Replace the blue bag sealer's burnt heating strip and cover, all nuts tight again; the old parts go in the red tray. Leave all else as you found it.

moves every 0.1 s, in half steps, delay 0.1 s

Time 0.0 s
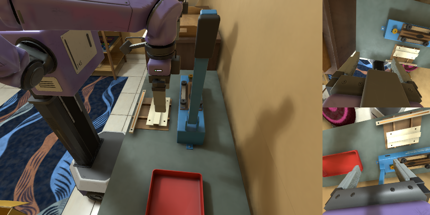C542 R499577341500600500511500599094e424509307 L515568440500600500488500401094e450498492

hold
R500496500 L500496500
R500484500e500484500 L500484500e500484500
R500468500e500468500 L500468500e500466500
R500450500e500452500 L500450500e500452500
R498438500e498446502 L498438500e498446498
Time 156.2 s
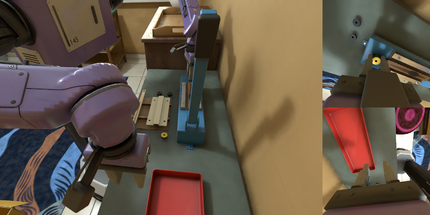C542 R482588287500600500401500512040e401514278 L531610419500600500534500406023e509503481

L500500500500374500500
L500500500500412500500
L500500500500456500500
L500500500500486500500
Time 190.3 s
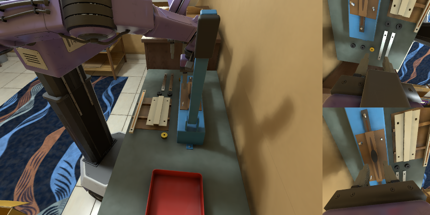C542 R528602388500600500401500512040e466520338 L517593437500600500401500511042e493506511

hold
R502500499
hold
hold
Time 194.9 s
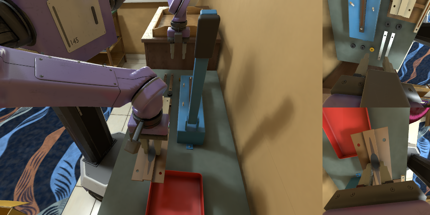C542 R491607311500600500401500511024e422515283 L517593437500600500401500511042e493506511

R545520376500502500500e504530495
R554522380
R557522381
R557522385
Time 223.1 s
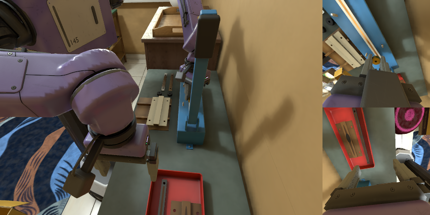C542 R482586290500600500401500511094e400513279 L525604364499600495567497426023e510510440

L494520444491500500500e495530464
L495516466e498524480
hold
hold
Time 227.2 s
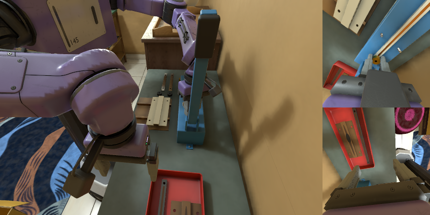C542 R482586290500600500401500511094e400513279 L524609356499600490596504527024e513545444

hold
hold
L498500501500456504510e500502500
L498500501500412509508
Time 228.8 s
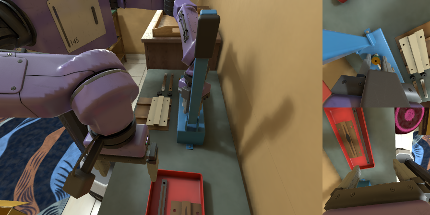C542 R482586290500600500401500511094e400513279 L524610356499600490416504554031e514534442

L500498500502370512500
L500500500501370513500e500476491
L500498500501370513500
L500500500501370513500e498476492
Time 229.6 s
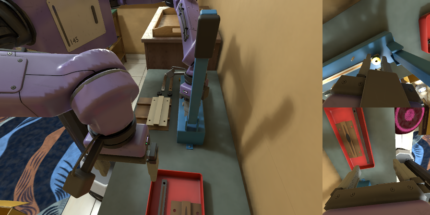C542 R482586290500600500401500511094e400513279 L524610356499600491448491415031e513525439

L500498500501370511500
L498500501501370513500
L501500502501370513500e489466485
L501500502500384512487
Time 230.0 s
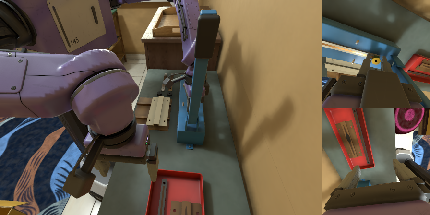C542 R482586290500600500401500511094e400513279 L524610357499600491525491404031e511519436

L500500500500458504500e496490497
L500500500500542496500e505514509
L500500500499602489500
L500500500498626488500e511532519
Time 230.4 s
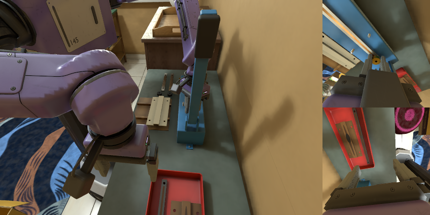C542 R482586290500600500401500511094e400513279 L524610356498600491540492409024e511519436

L500500500498630488500
L500500500498630488500e509534520
L498500501496630489500
L498500501496632489500e508532518
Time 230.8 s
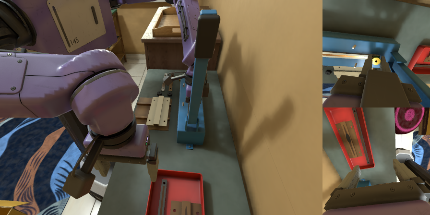C542 R482586290500600500401500511094e400513279 L524610356499600491463492407024e513525439

L498500501498632488500
L498500501498630488500e506530515
L498500501498630488500
L499500503499630489500e503534510
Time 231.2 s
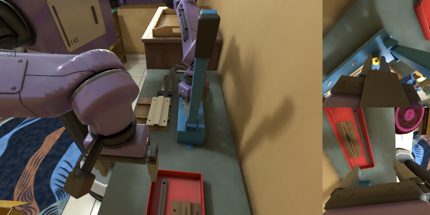C542 R482586290500600500401500511094e400513279 L524610356499600490408496462024e514530441

L499500503499630489500
L499500503499630487500e501530506
L501500502499630487500
L500500500498632485500e499524507
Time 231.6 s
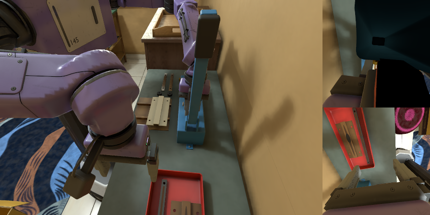C542 R482586290500600500401500511094e400513279 L524610356498600491408502539024e514535442

L500498500497632486500
L500498500497630486500e499526507
L498498501497630486500
L498498501497630486500e499526510
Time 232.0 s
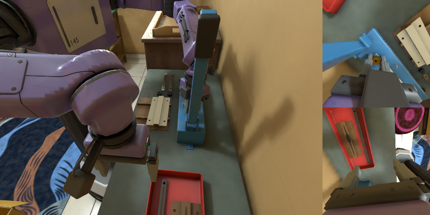C542 R482586290500600500401500511094e400513279 L524610356498600491464507593024e513539443

L498498501497630486500
L500500500498630488500e497524506
L500500500496630489500
L500500500497632490500e496524509
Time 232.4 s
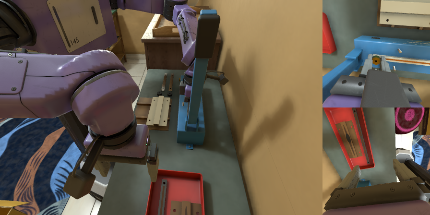C542 R482586290500600500401500511094e400513279 L524610356499600491542508590024e513543444

L498500501498632488500
L498500501499624489500e497520502
L500498500498586492500
L500498500498544497500
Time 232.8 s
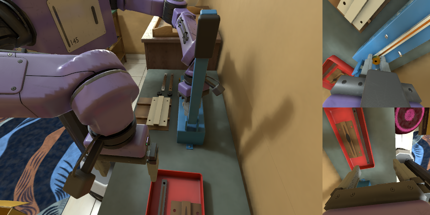C542 R482586290500600500401500511094e400513279 L524610356499600491593504535024e513546444

hold
hold
hold
hold
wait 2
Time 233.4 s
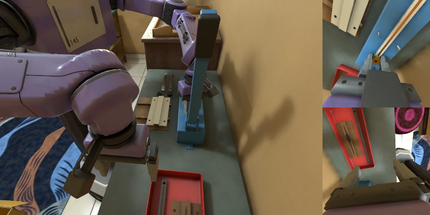C542 R482586290500600500401500511094e400513279 L524610356499600490597503524024e513546444

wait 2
L500498500500456504510
L500498500500412509508e503486501
L500498500501380513500e503486501
L499500503501372513500
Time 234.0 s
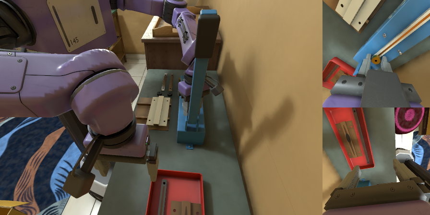C542 R482586290500600500401500511094e400513279 L524609356499600490579507561032e513544444

L501500502502370512500e503482496
L498500501502368512500
L500500500501368513500e503482496
L500500500501370513500
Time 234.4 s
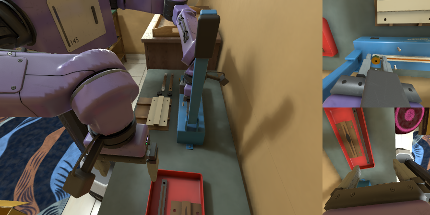C542 R482586290500600500401500511094e400513279 L524609356499600490510510599032e513540444

L500500500501370513500e502482499
L500498500502370512500
L500498500502370512500e501480493
L500500500502370512500
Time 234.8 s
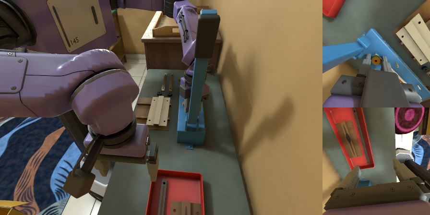C542 R482586290500600500401500511094e400513279 L524609356499600490436507577032e514536443

L501500502502370512500e500478496
L500500500501368513500
L500500500501370513500e500480496
L498500501501370513500
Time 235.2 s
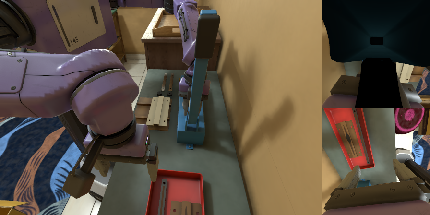C542 R482586290500600500401500511094e400513279 L524610356499600490400500508032e514532442

L498500501502370512500e498476492
L500498500502370512500
L500498500502370512500e496474493
L501500502501370513500
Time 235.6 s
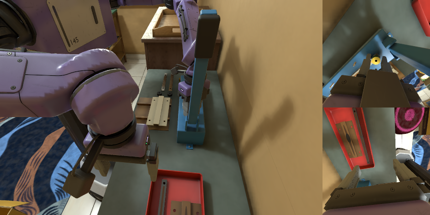C542 R482586290500600500401500511094e400513279 L524609356499600491425493434032e513527440

L501500502501370513500e496474489
L500500500502370512500
L500500500502368512500e492472486
L500500500501368511500
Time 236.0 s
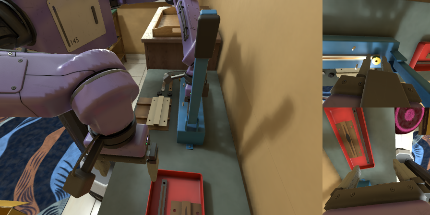C542 R482586290500600500401500511094e400513279 L524610356499600491495491401032e512522438

L500500500500370512500e491470489
L500498500501384511487
L500498500500458504500
L501498502500542496500e506514506
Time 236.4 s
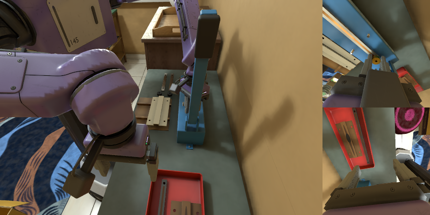C542 R482586290500600500401500511094e400513279 L524610356499600491557493418024e510517435

L501498502499604489500
L501498502498626488500e512532521
L500498500498630488500
L500498500496630489500e510534517
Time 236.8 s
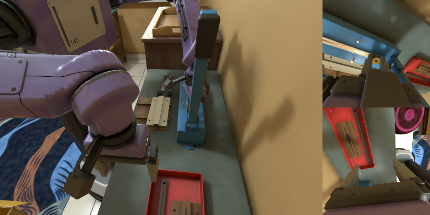C542 R482586290500600500401500511094e400513279 L524610356499600491492491401024e512522438

L500498500496630489500
L500498500496630489500e508532518
L500498500498630488500
L500498500498630488500e506530510
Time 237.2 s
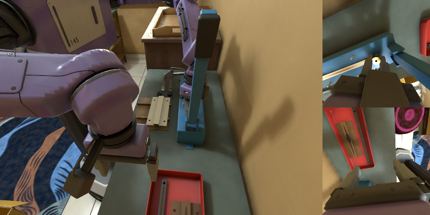C542 R482586290500600500401500511094e400512279 L524610356499600490423493436024e513528440

L500500500498632488500
L500500500498632488500e503534510
L500500500499630487500
L500500500499630487500e500530509
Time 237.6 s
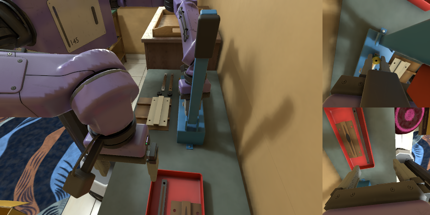C542 R482586290500600500401500511094e400513279 L524609357499600490401500511024e514533442

L500500500499630487500
L500500500498630488500e499526507
L500500500497630486500
L500500500497626486500e499526507
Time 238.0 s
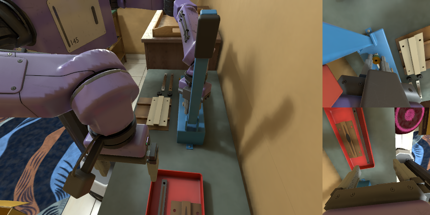C542 R482586290500600500401500511094e400513279 L524609357498600491438506578024e514537443

L500500500496602489500
L500500500498574492500
L498500501497554495500
L498500501497546495500
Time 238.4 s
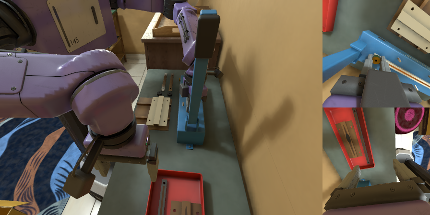C542 R482586290500600500401500511094e400513279 L525609356499600491486508599024e513539443

L498500501498542497500e499510507
L498500501498548497500
L498500501497572495500
L498500501497600490500e498520505
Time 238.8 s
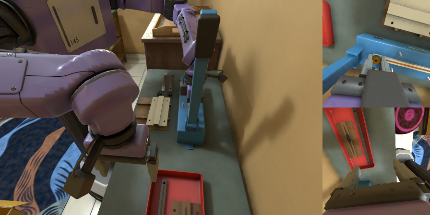C542 R482586290500600500401500511094e400513279 L525609356499600491518509598024e513541443

L498500501496620489500
L498500501498628488500e497526506
L498500501499630489500
L498500501499624489500e496524500
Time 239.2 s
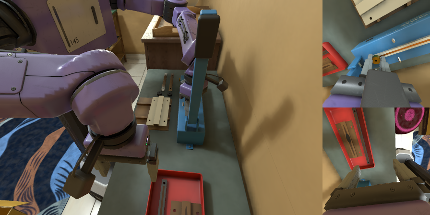C542 R482586290500600500401500511094e400513279 L524609356499600491580506559024e513544444

L498500501499586494500
L498500501498544497500
hold
hold
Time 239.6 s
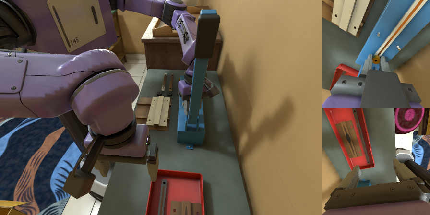C542 R482586290500600500401500511094e400513279 L524609356499600490597503525024e512546444

hold
L498500501500456504510
L498500501500412509508e503486498
L501500502502380512500
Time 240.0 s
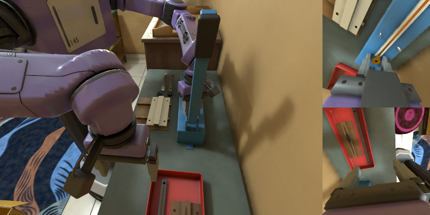C542 R482586290500600500401500511094e400513279 L524609356499600490589505545031e513545444

L501500502502372512500e503484496
L502500499502370512500
L500500500501368513500e503482501
L500500500501368513500
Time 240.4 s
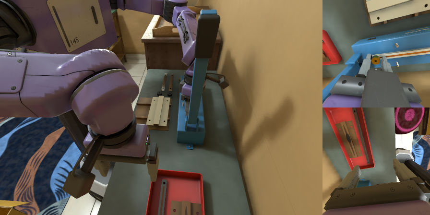C542 R482586290500600500401500511094e400513279 L524610356499600491530509595031e513542444

L500498500501370511500e503478496
L500500500502370512500
L500498500502370512500e501482497
L501500502501370513500
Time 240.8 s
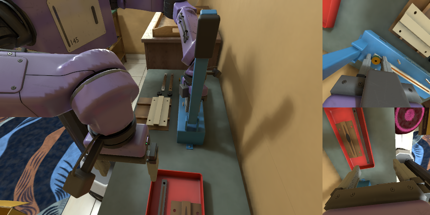C542 R482586290500600500401500511094e400513279 L524610356499600491453508588031e514538443

L500500500502370512500e500480496
L500500500502370512500
L500500500502368512500e500478491
L500500500501370513500
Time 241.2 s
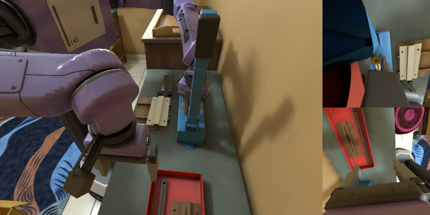C542 R482586290500600500401500511094e400513279 L524610357499600491404501527031e514534442

L500500500500370512500e500476496
L500498500502370512500
L498498501502370512500e497474495
L500498500502370512500
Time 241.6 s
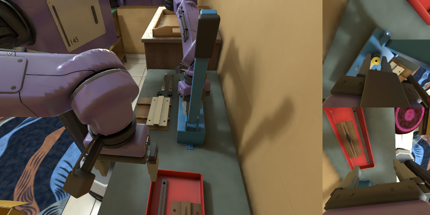C542 R482586290500600500401500511094e400512279 L524610356499600491413494450031e513529440

L498500501501370513500e497476495
L500500500501370513500
L500500500501368513500e494472490
L501500502502370512500
